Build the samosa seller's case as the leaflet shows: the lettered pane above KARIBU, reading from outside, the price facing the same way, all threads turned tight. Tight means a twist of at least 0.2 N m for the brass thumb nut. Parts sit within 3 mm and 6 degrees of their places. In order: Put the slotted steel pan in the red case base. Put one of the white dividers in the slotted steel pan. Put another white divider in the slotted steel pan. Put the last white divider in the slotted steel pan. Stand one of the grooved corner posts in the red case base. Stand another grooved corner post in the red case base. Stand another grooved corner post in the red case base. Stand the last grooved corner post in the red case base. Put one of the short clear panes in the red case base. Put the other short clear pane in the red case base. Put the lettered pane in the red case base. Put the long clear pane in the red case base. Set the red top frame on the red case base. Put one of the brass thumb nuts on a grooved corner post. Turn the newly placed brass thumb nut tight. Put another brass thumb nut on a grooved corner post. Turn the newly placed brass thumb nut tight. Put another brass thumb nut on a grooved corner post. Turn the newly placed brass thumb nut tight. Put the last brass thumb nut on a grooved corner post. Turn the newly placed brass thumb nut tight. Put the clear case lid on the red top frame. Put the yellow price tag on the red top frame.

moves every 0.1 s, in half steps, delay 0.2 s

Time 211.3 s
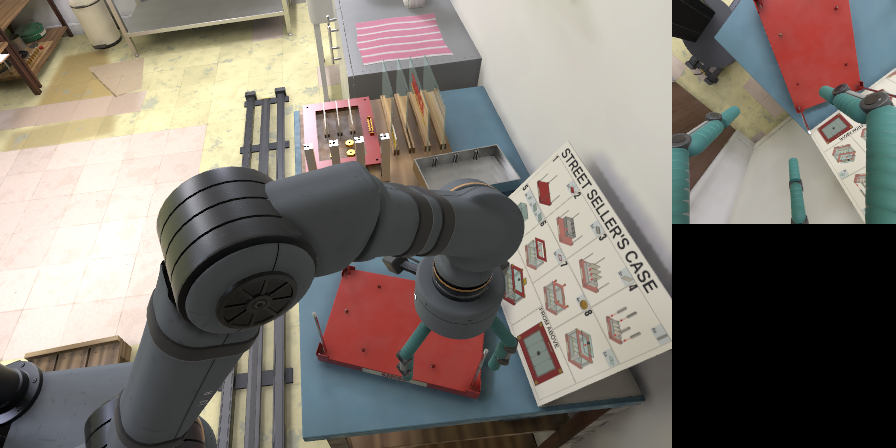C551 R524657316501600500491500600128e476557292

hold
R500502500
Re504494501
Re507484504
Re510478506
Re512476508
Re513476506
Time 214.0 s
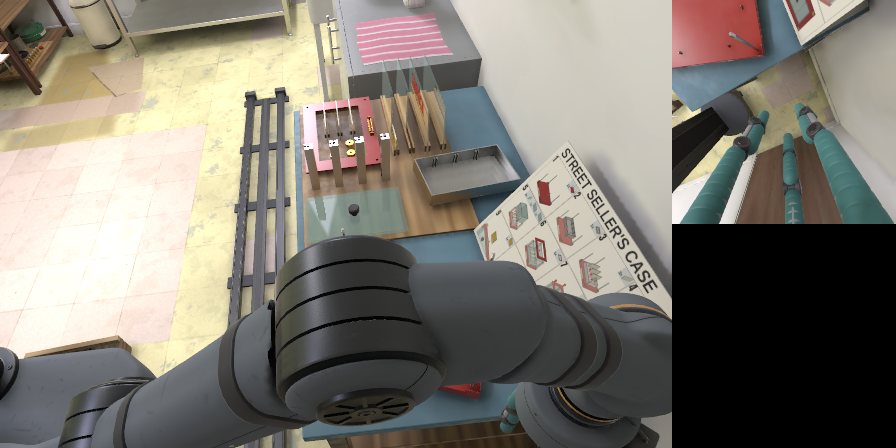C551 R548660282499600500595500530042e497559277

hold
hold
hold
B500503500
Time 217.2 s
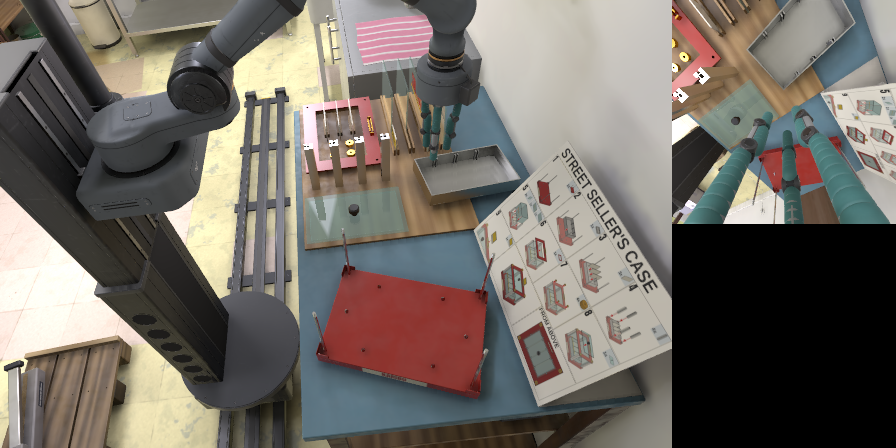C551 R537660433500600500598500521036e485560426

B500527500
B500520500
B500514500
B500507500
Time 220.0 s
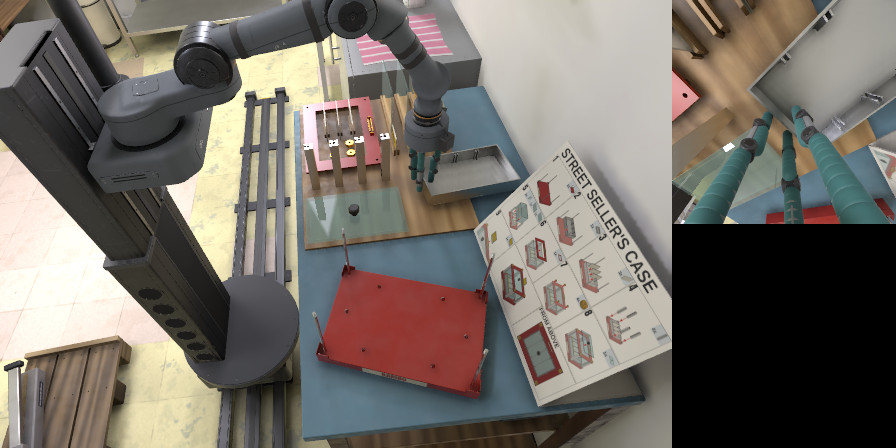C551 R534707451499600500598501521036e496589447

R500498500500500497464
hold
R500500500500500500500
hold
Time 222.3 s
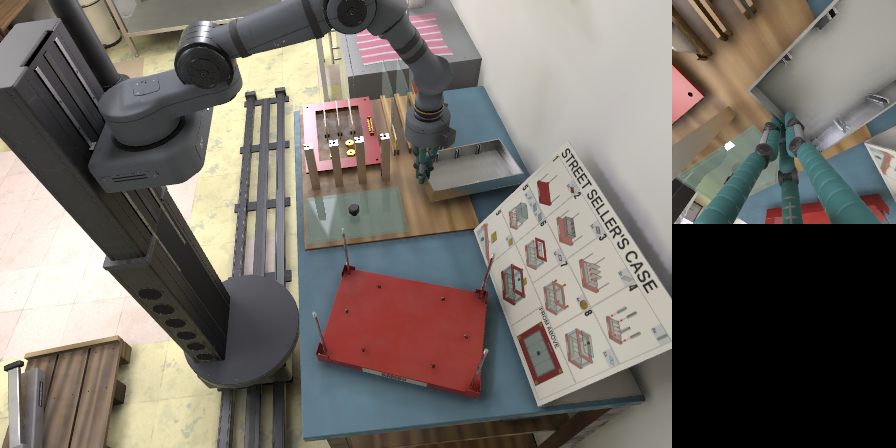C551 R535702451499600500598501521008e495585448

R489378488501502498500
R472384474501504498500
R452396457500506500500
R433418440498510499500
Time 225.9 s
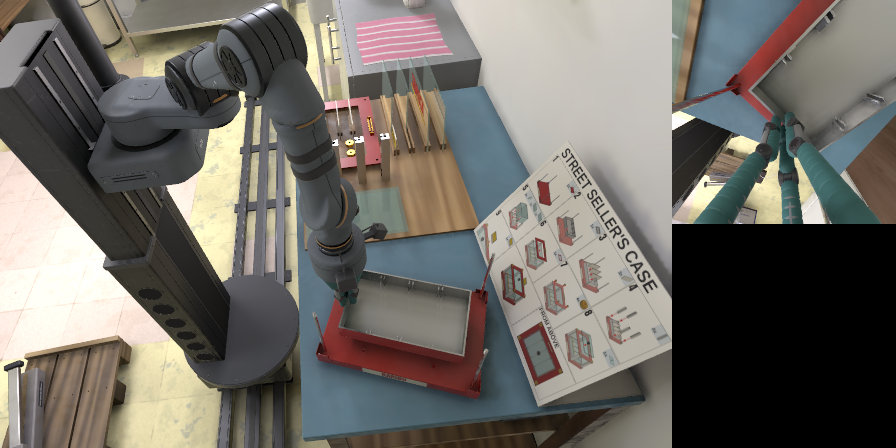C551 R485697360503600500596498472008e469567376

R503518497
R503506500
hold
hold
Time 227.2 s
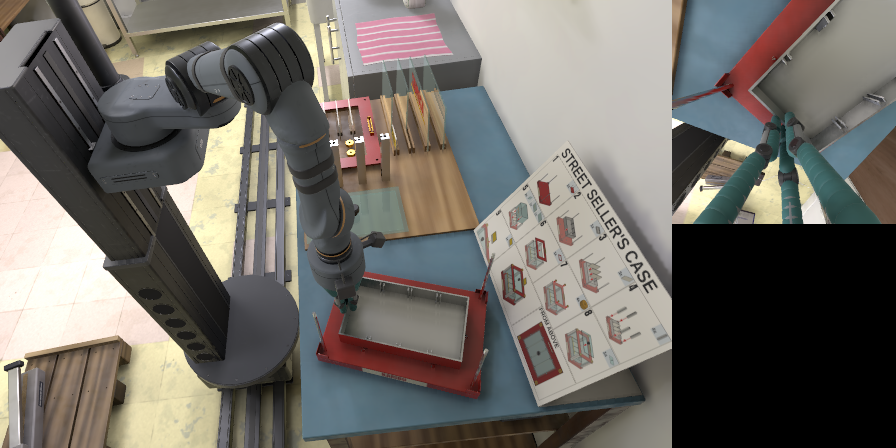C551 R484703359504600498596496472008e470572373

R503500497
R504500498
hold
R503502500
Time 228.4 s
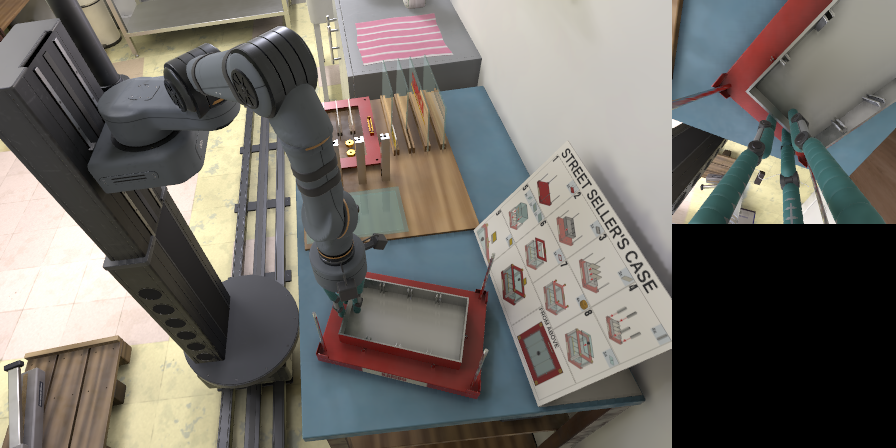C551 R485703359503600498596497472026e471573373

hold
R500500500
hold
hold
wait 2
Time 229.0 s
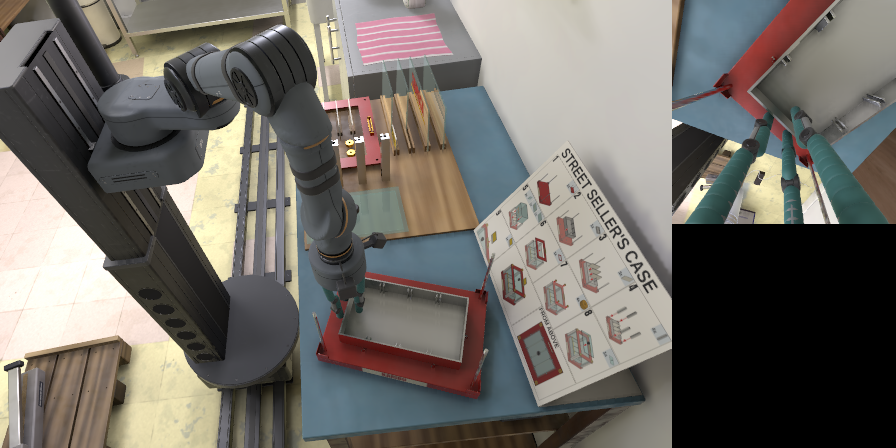C551 R485703359503600498596497472032e471573373

R498502499
hold
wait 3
R499474502
R499442502
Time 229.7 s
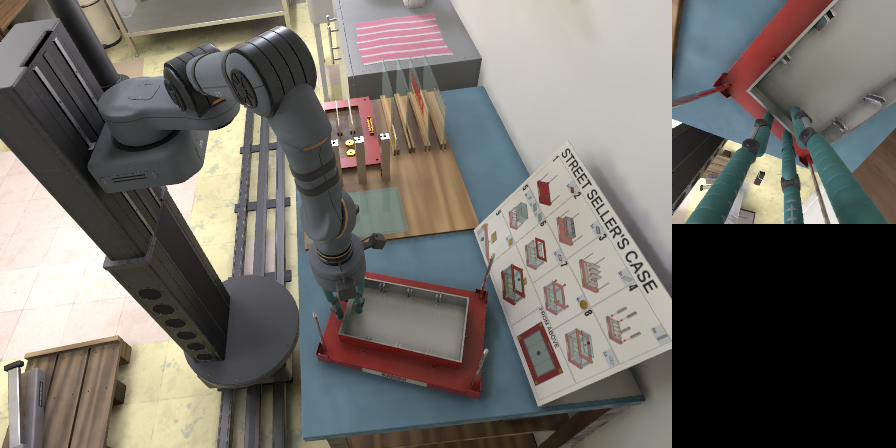C551 R485703359503600498596497472032e471573373

R500414500
R499398502
R500386503
R501382511
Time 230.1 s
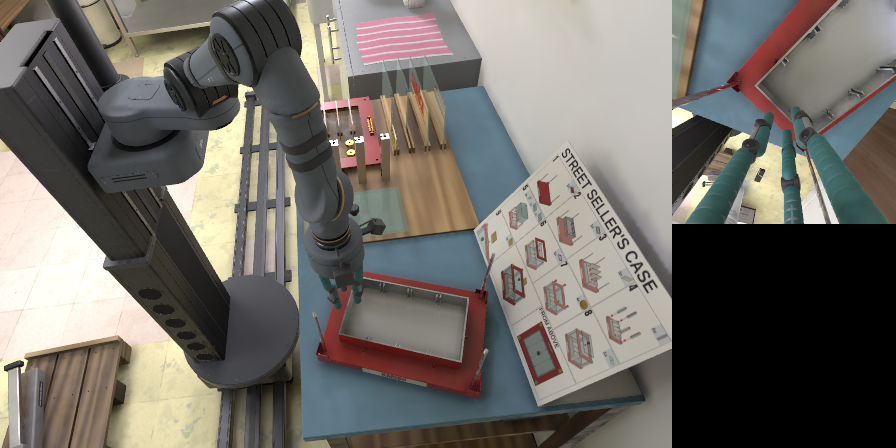C551 R484687359503600498596496472032e466559379

R505388531502498501500
R510400556502496501496
R516426584502494501500
R522454605502492501500
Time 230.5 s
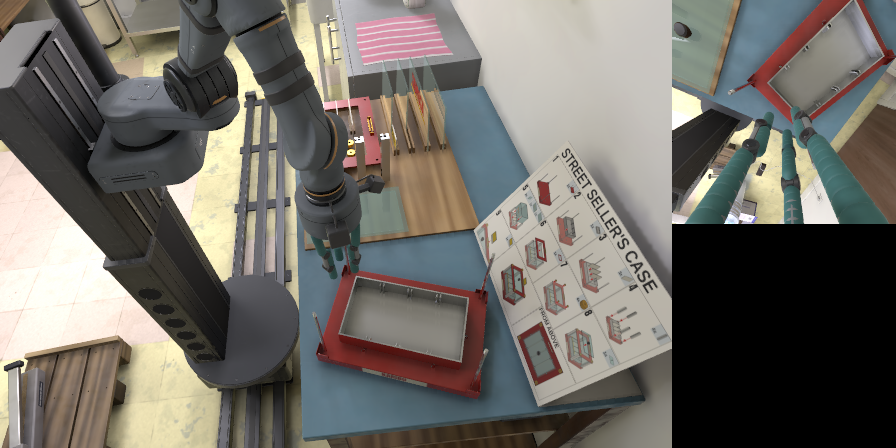C551 R485663365504600498596496473031e456544393

R523482616500492503500
R523502619500492503500
R523512619502492501500
R518514618502494501500
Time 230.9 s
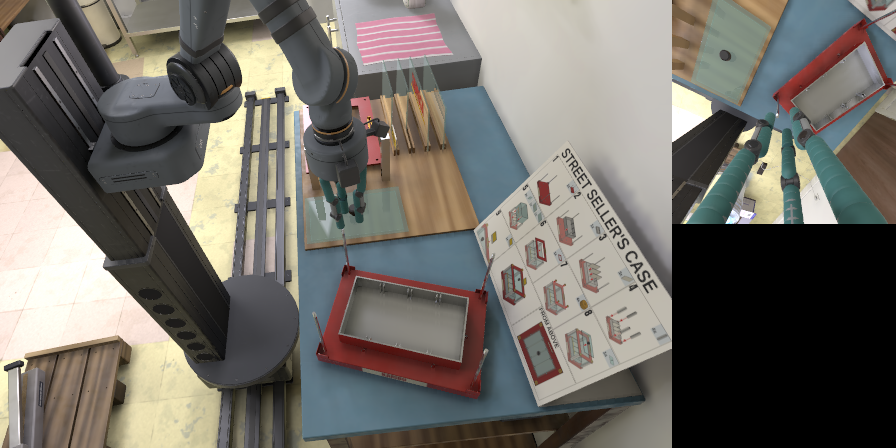C551 R489657386503600498598497478028e455539407

R514516619502494501500
R510516618502492501500
R506516620502492501500
R503516618501492498500
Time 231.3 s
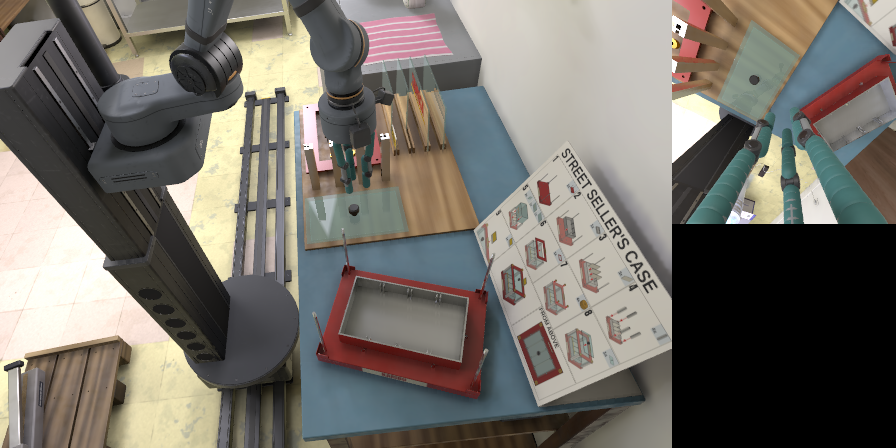C551 R493660411502600498599498483028e458539423

R497516618501492498500
R493516620500492500500
R489514619502492501500
R484514618502492501500
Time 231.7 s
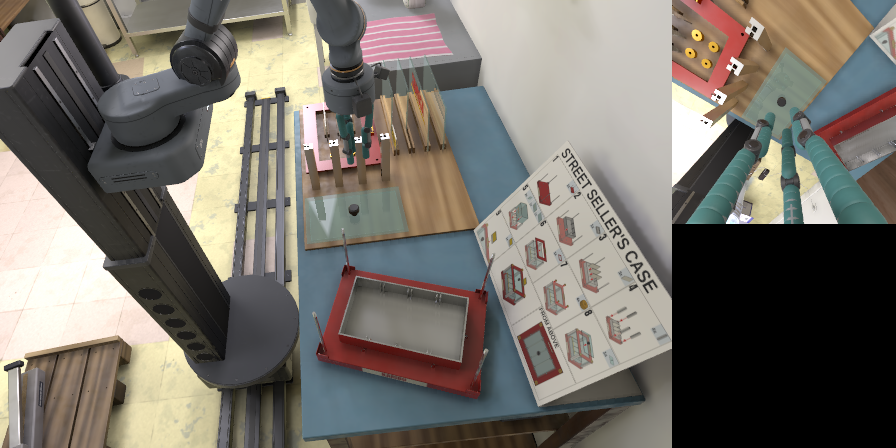C551 R493664437502600498599498489028e460541439

R479516615503492500500
R476516616501492498500
R470516616500492500500
R466516615502492501500
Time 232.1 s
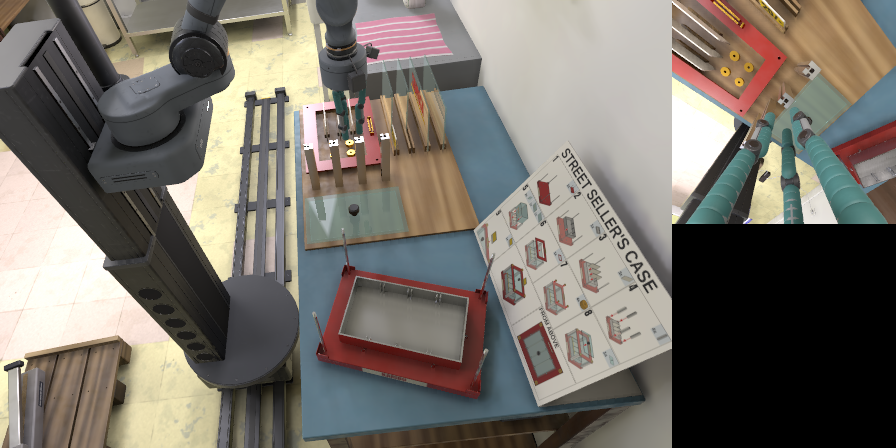C551 R490667462502600499600498495028e459543456

R461516614502492501500
R460514610503494500500
R455514609503492500500
R455516609500492500500
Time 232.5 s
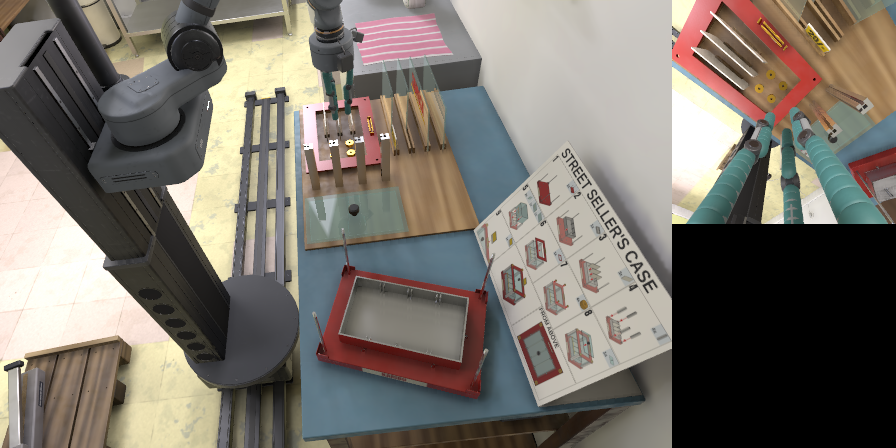C551 R482671487501600499600499501028e455546474

R455522606500492500500
R459532599503494500500
R467556579503496500500
R477576559502496501500
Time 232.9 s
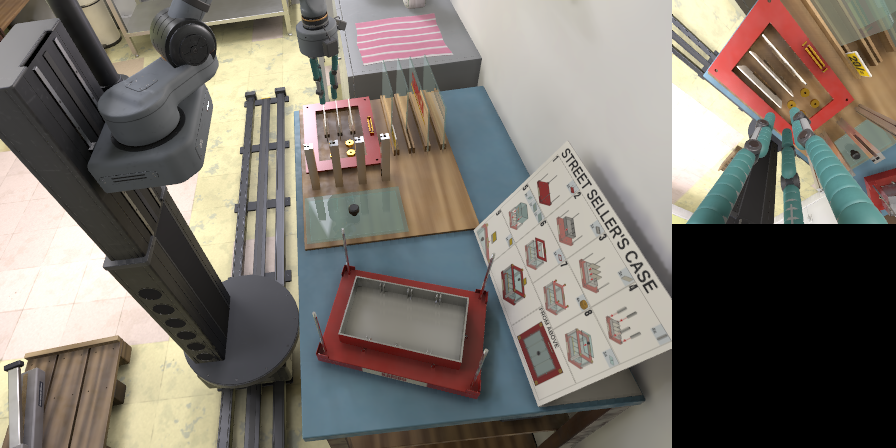C551 R473675511501600499600499506028e449550490

R489574532
R498556512
R502528501
R501508498
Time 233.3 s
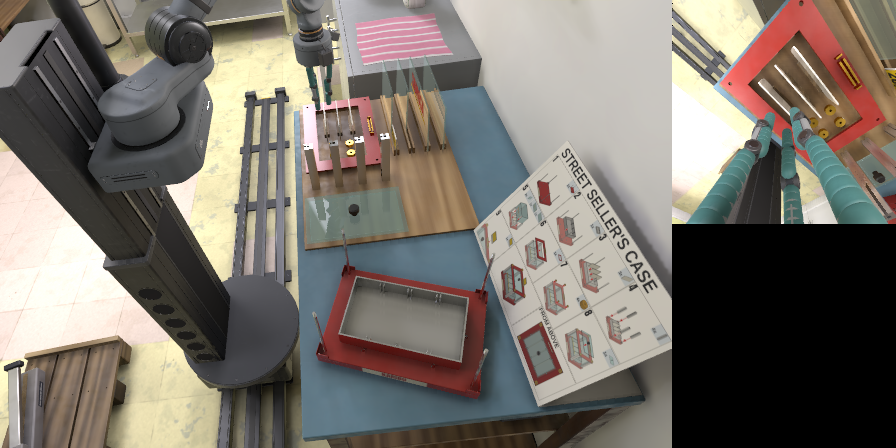C551 R468690522500600499600500508028e449562503

hold
hold
hold
R500518500
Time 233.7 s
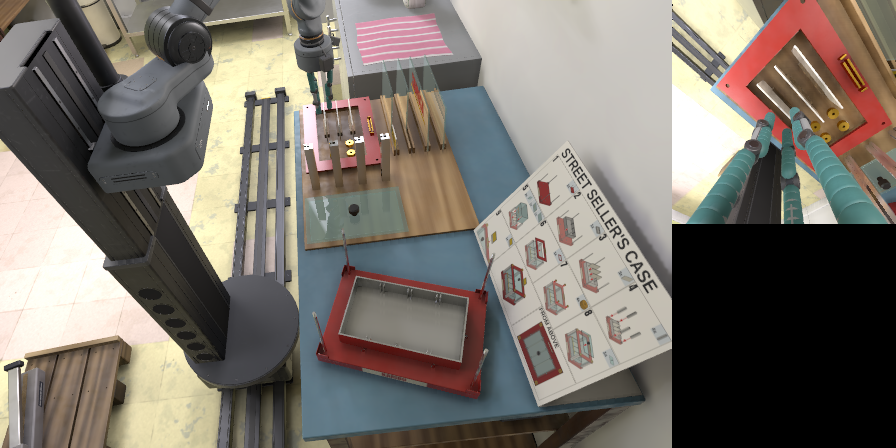C551 R468692521500600500600500508028e450565505

R497536500
R497542503
R500538503
R502532501
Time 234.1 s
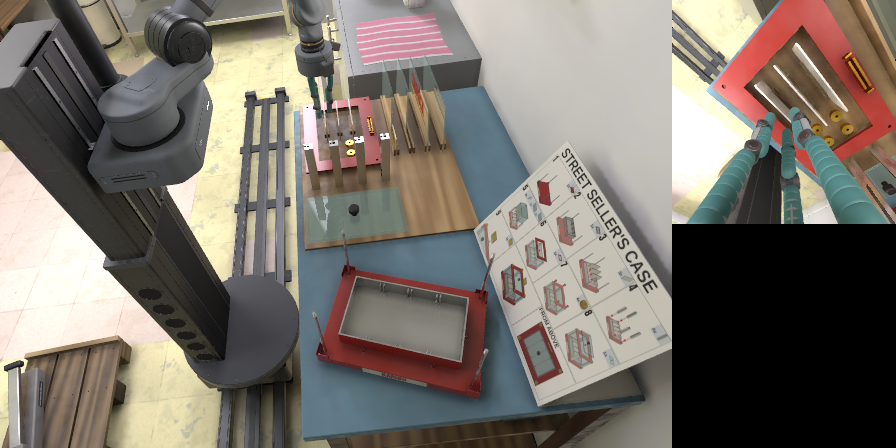C551 R468698522500600500600500508028e452569507

R503528500501500498472
R503518500
hold
hold
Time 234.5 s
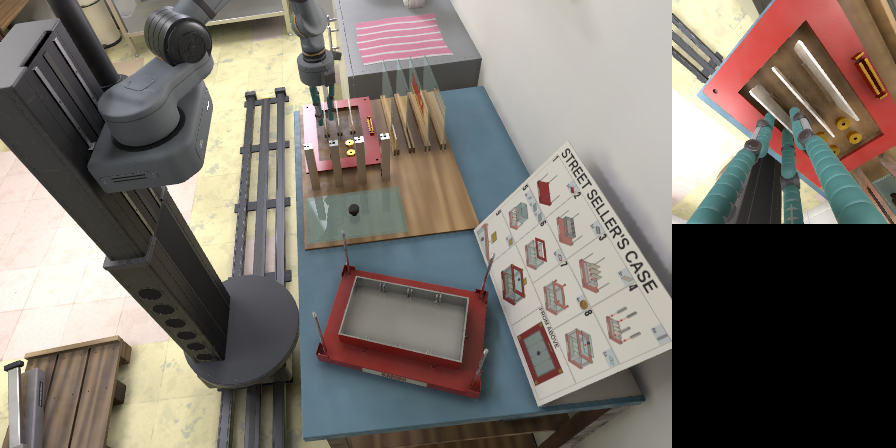C551 R468704522501600500600499508025e454574508

hold
hold
hold
hold
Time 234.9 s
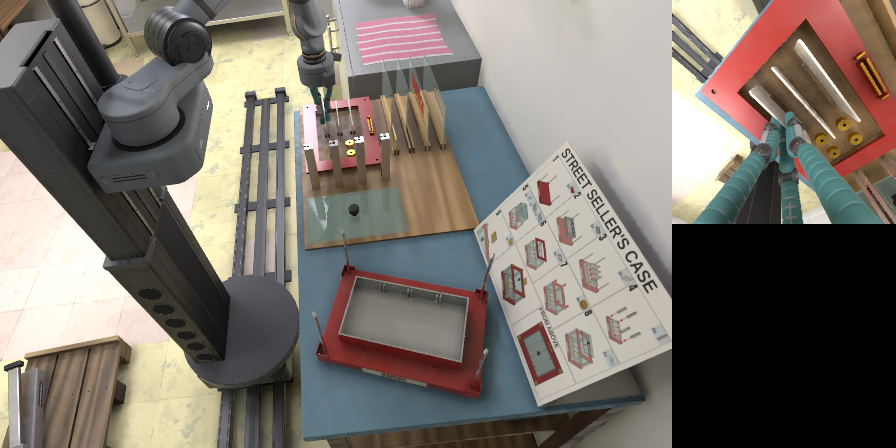C551 R468704522501600500600499508008e454574508

R500496500
R500476500
R500450500
R500424500
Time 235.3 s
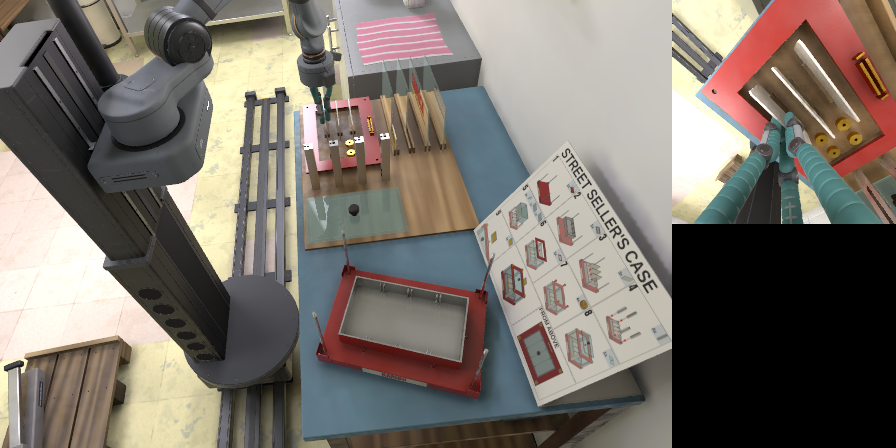C551 R468702522501600500600499508007e453573508

R498408499
R500394494
R503384487
R510386467499502502500
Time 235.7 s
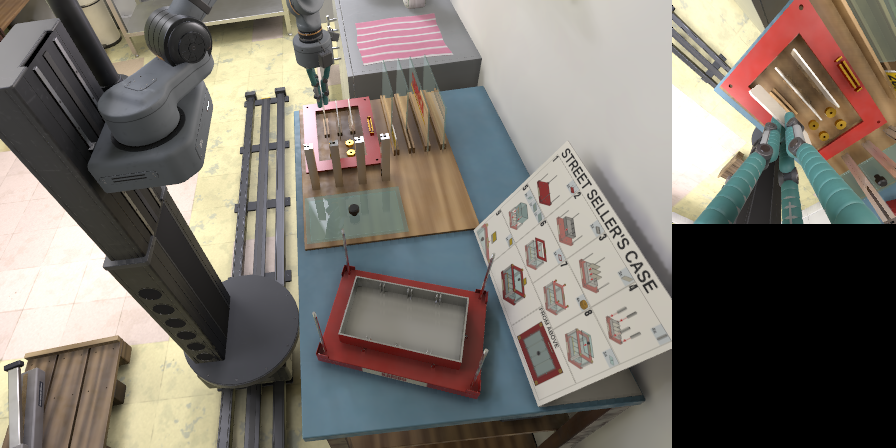C551 R468686522501600501600498508007e449562504

R518398445499504502500
R529422420499506502500
R535450399497506503500
R542476389497508503500
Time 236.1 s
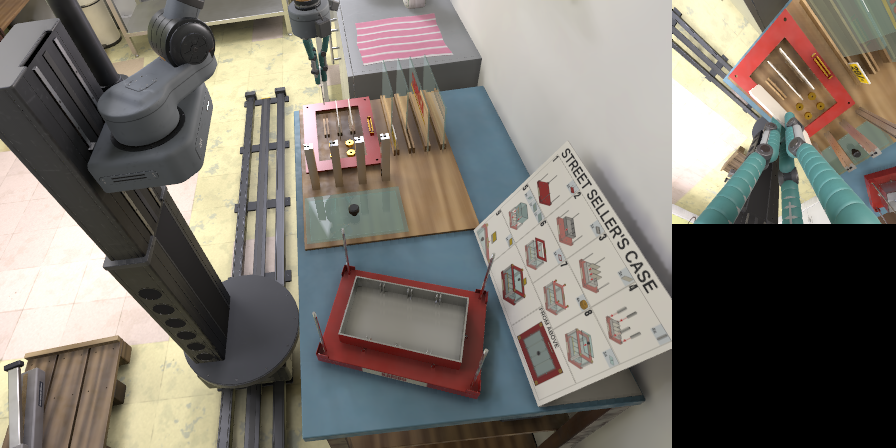C551 R471663513502600501600498507007e441546490

R543494384499508502500
R540504385500508500500
R538506383500508500500
R537504382497508500500
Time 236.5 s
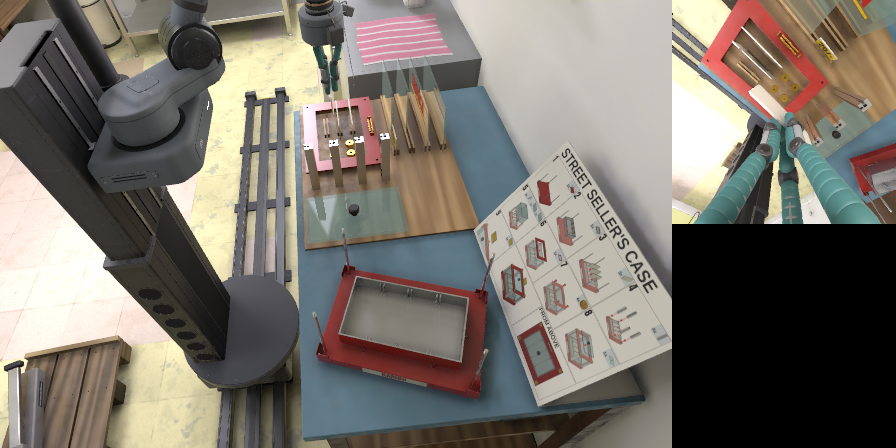C551 R481658486501600501600499500007e446539470

R534504382497508500500
R530506381500508500500
R527506381500510500500
R525504380498510499500
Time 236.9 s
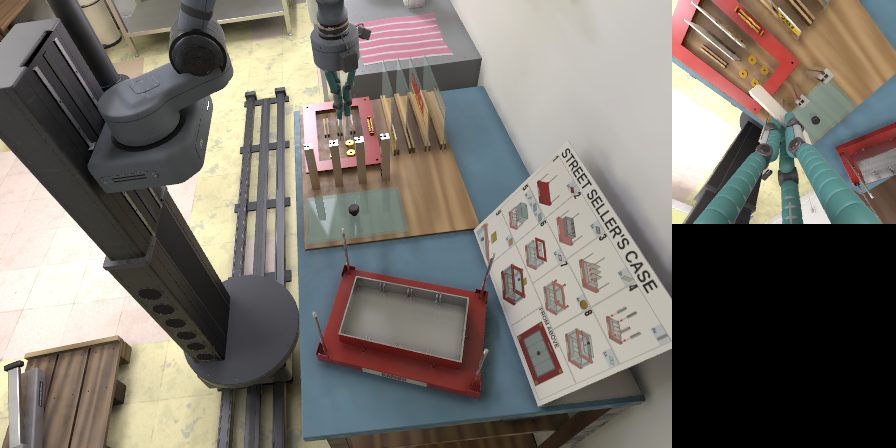C551 R487659464500600500600500495007e451539459

R525504380497508500500
R521506379497508500500
R518506379500508500500
R515504379498508499500
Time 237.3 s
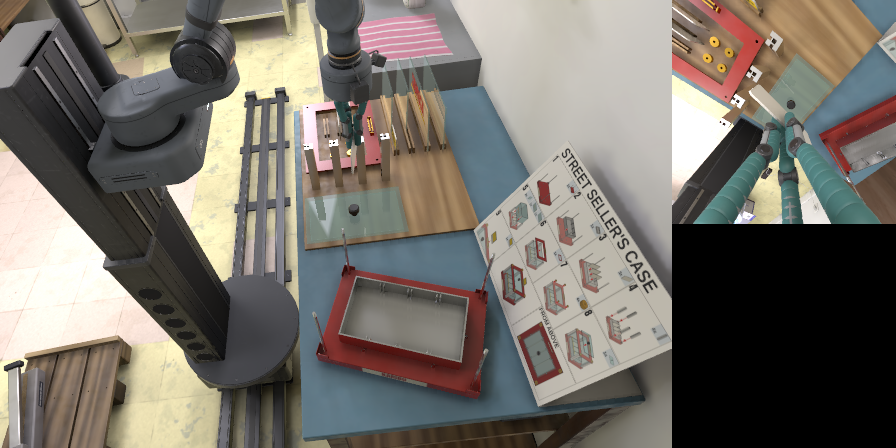C551 R493661434500600500599500488007e458540439

R514504378498508499500
R511506378498508499500
R508506379500508500500
R505506379500508500500
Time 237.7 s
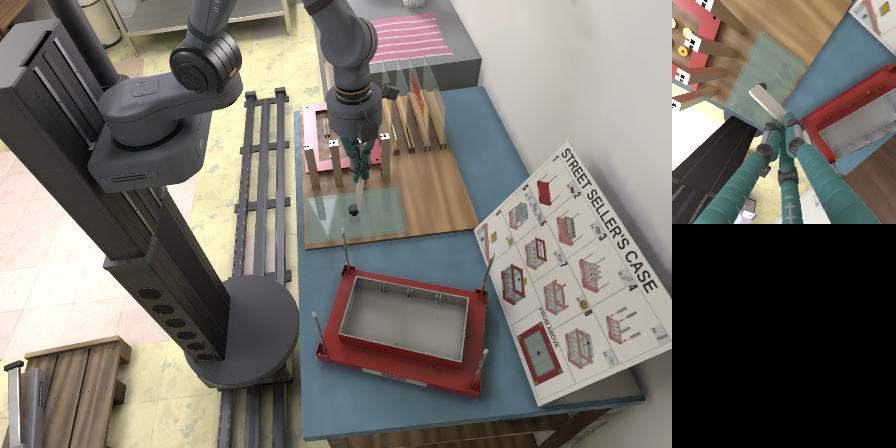C551 R496662411500600500598500483007e461541426

R505506379498508499500
R504516380497510500500
R503530388497508500500
R505558410498506499500
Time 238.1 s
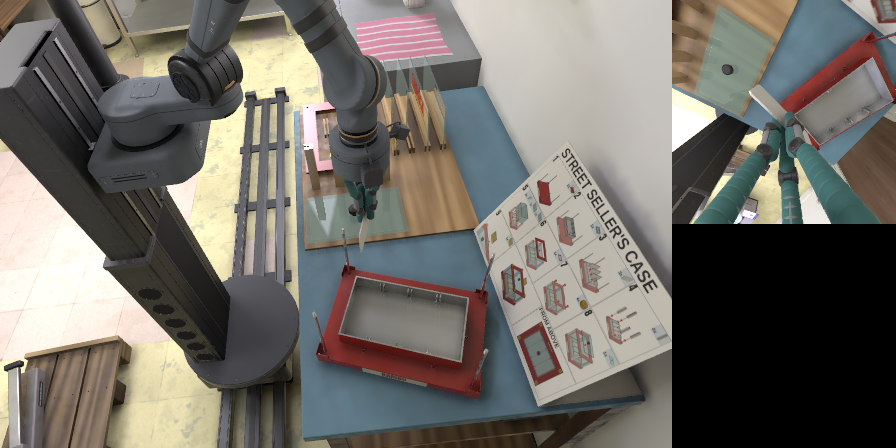C551 R497663385500600500597500477007e464544408

R505580436498504499500
R501578467
R501558490
R502530501
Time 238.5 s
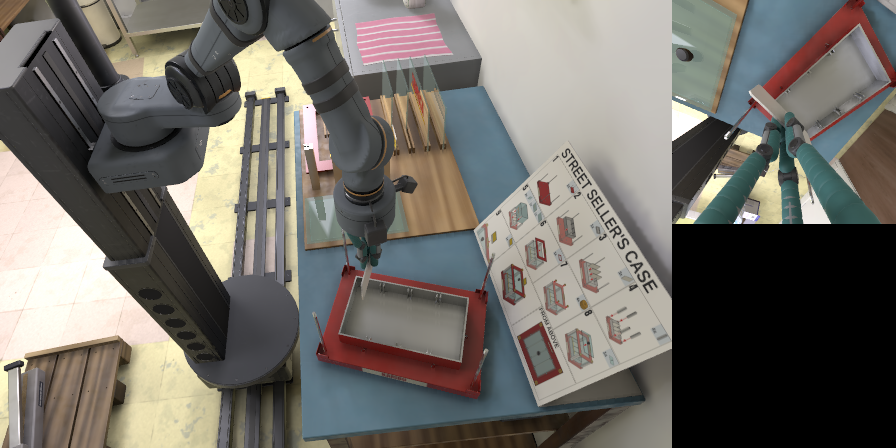C551 R497679367499600501596501472007e471557389

hold
hold
R500500500
hold
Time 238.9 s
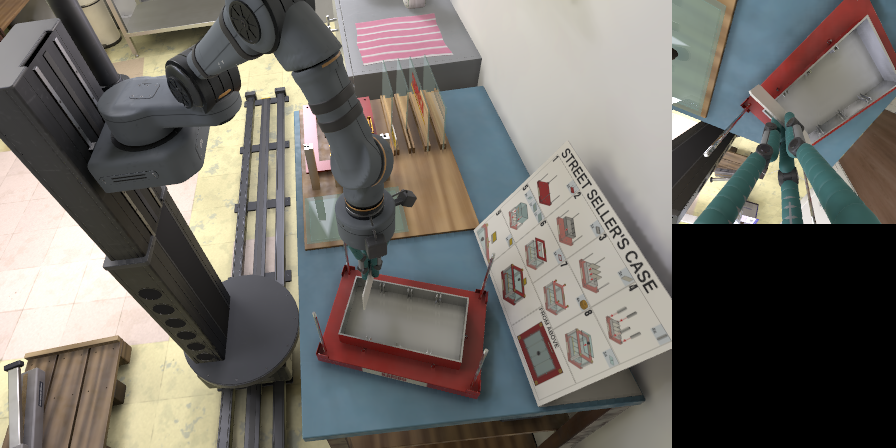C551 R497682367500600499596500473007e472560388

B500491500
B500477500
B500468500
B500471500
B500484500
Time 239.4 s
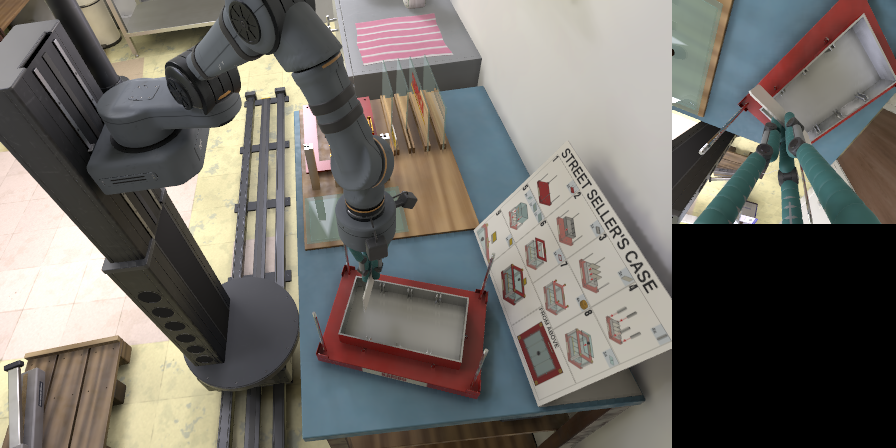C551 R498682362500600499596499473007e473560380

hold
hold
hold
hold
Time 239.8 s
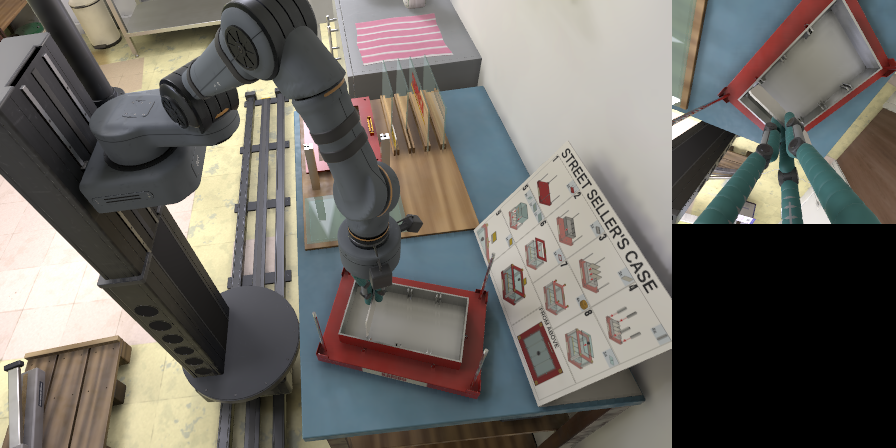C551 R498683354500600500596500472007e473560375

hold
hold
hold
hold
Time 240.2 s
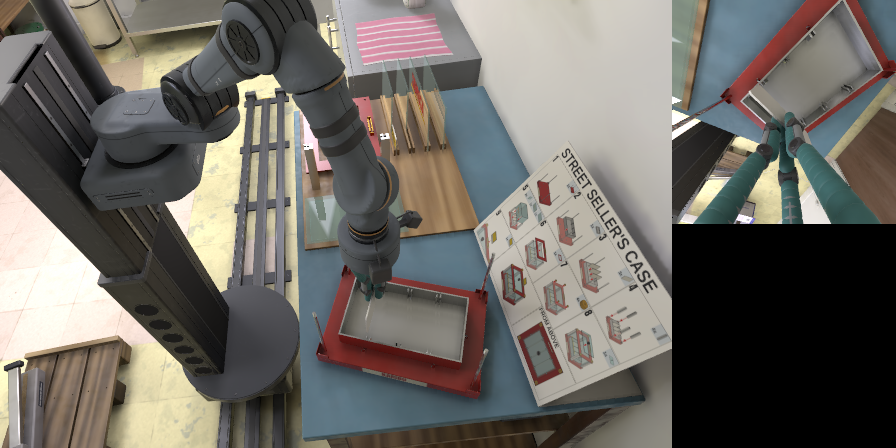C551 R498683355500600500596500472007e473560376

hold
R500520497
R500536497
R500528497
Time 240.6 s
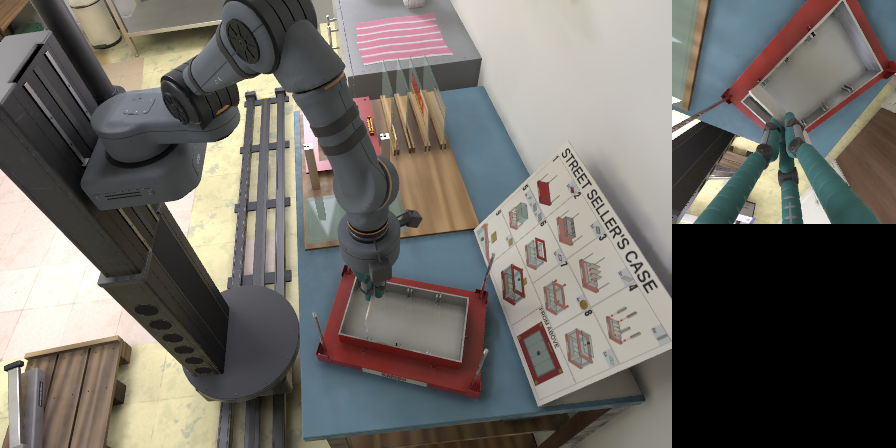C551 R498682355500600499596500473007e473560376

hold
R499500502
hold
hold
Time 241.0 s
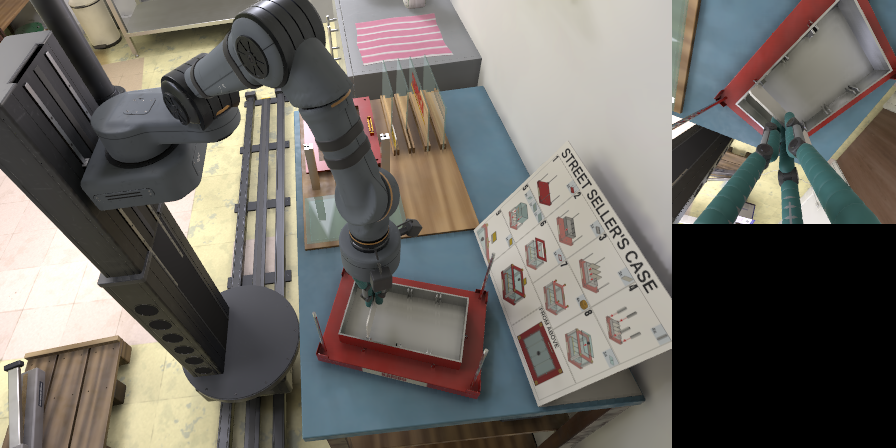C551 R498688354500600500596500473007e475563374

hold
hold
R501504498499500502500
R501510498
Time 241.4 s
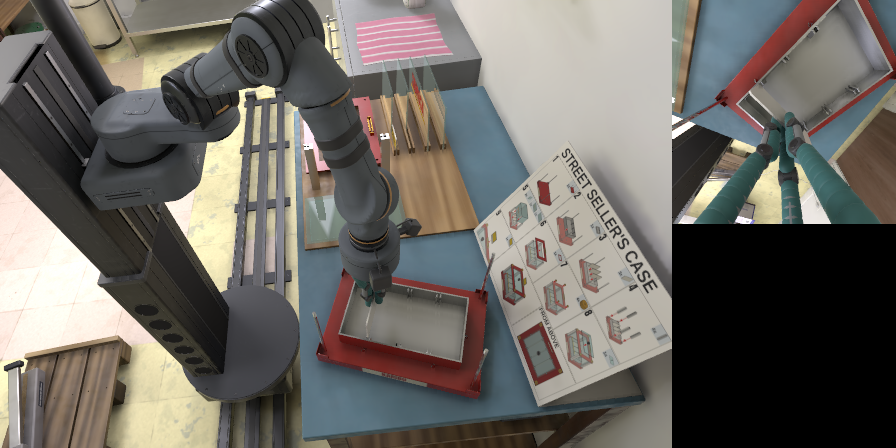C551 R498688355500600499596500473007e475563374

R502512501497500500500
R500510500
R496510502
R496508502
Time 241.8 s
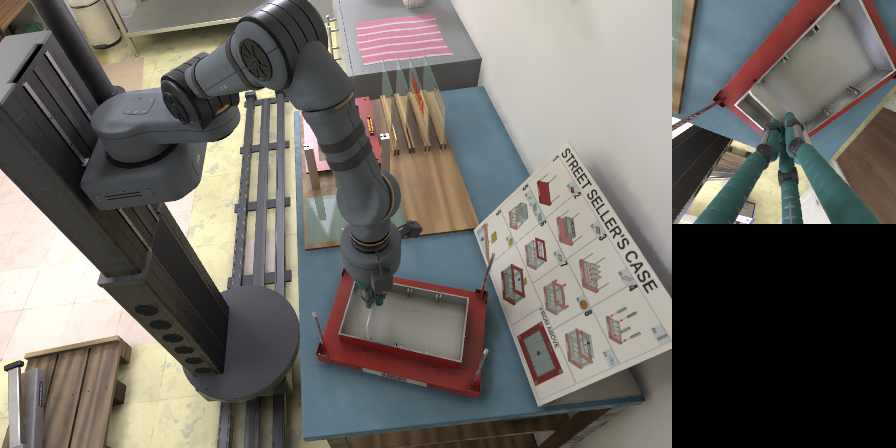C551 R499689354500600498596500473007e476565374

R497506500
hold
hold
hold
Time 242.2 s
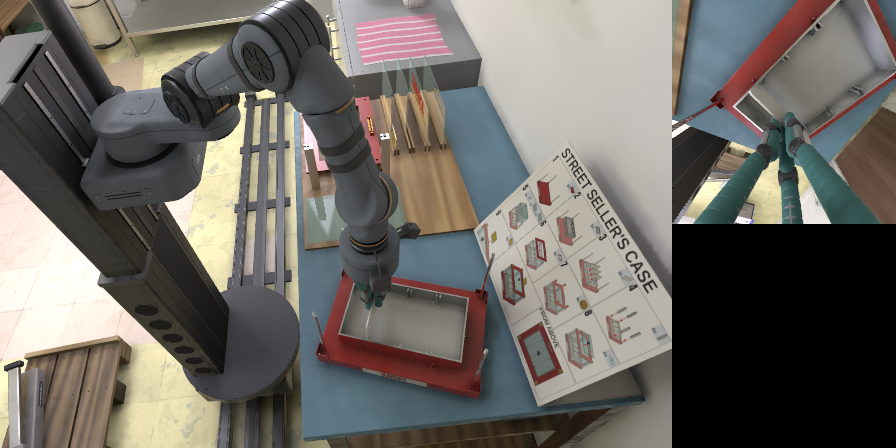C551 R498691355500600498596500473007e476566374

hold
R501516498503500500500
R501532498
R501534498
R501524498
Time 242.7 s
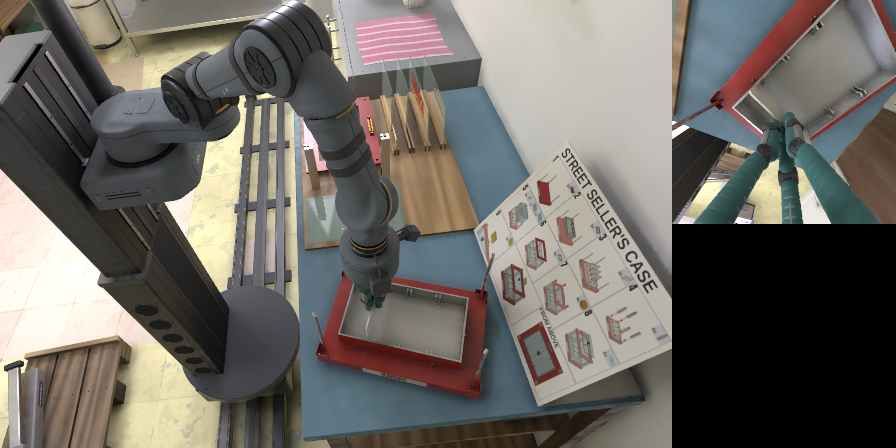C551 R498694355500600499596500473007e477568372

R500512500
hold
hold
R500500500500500500519
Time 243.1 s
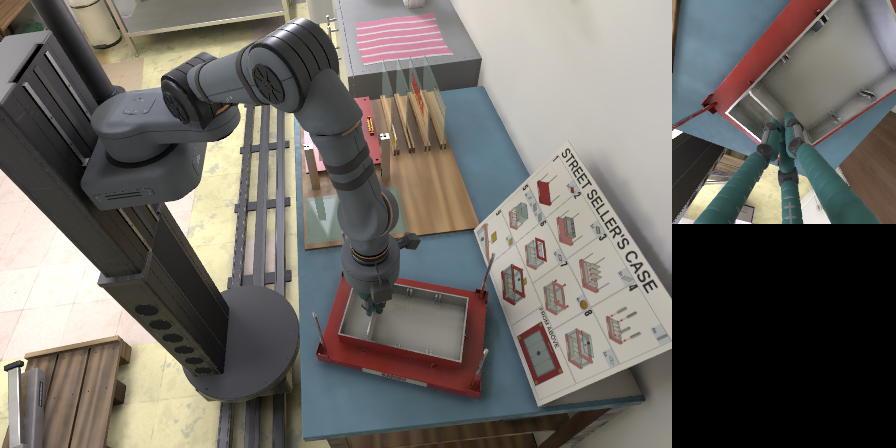C551 R498698355500600499596500473007e478571372

hold
hold
hold
hold
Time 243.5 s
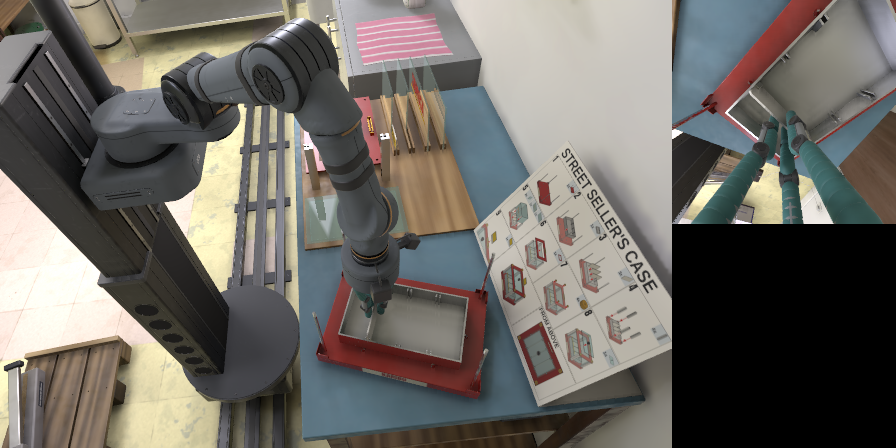C551 R498698354500600499596500473018e478571372

hold
hold
hold
hold
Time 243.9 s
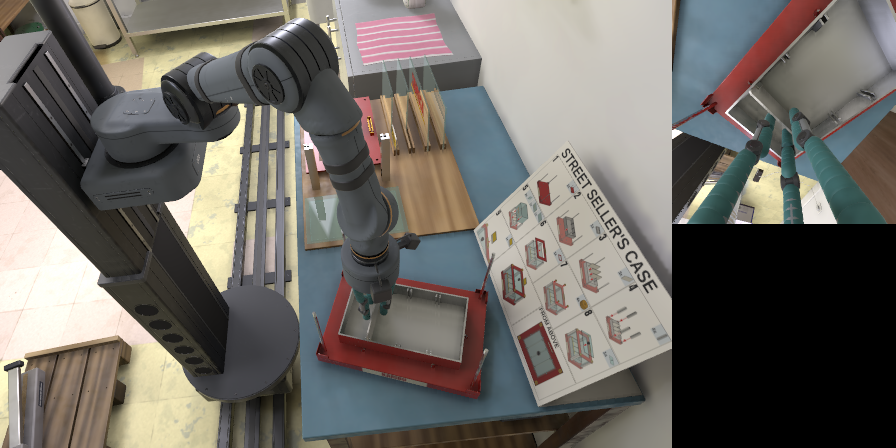C551 R498698354500600499596500473026e478571372

R500476503
R501452511500500500503
R501450533500498500500
R501460558500496500500
